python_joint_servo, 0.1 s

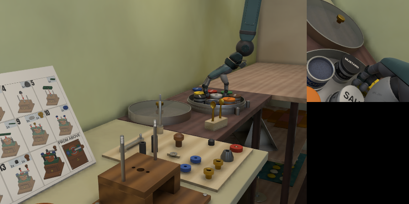R joints -15 61 113 -31 0, 544 143 921, 0 0 -100, 97 26 0, 59, tips 15 9 124, 23 83 126, 5 83 125. Torso joints 864. Base. Camera 160 1484 1250, 45 -86 -26, -89 -46 -1
arm.servo_j([-0.257, 1.069, 1.966, -0.540, -0.002])
arm.gripper.move(0.059)
arm.move_thumb(0.015, 0.009, 0.124)
arm.move_index(0.023, 0.083, 0.126)
arm.move_middle(0.005, 0.083, 0.125)
torso.move(0.864)
base.move(0.000, 0.000, 0.000)

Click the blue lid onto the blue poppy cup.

arm.servo_j([-0.227, 1.030, 1.975, -0.509, -0.001])
arm.gripper.move(0.062)
arm.move_thumb(0.015, 0.008, 0.124)
arm.move_index(0.023, 0.084, 0.125)
arm.move_middle(0.006, 0.084, 0.125)
